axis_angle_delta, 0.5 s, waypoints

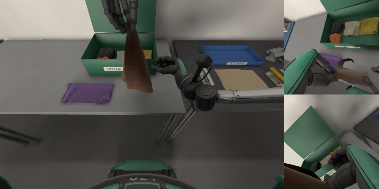R 491 -54 200, 47 86 -22, 88 -48 -1, 27, tips 15 26 124, 21 68 125, 4 67 125, -13 68 121, -27 70 109. L 473 33 342, -21 -13 -97, -69 -68 24, 0, tips 15 -40 126, 20 -51 126, 5 -48 125, -13 -47 122, -27 -48 109. Base. Head 0 46. Camera 139 0 475, 59 0 -81, 0 -100 0

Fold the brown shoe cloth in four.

right position: 0.7 1.2 -0.3; rotation: -0.93 0.14 0.35 0.2; gripper: 2.6; thumb: 0.0 0.0 0.0; index: 0.0 0.0 0.0; middle: 0.0 0.0 0.0; ring: 0.0 0.0 0.0; little: 0.0 0.0 0.0
left position: 0.0 0.0 0.1; rotation: -0.32 0.10 -0.94 0.1; thumb: 0.2 -2.0 -0.7; index: -0.1 1.1 -0.4; middle: 0.0 0.4 -0.2; ring: 0.0 0.0 0.0; little: 0.0 0.0 0.0
base: 0.0 0.0 0.0
head: 0.0 -0.1
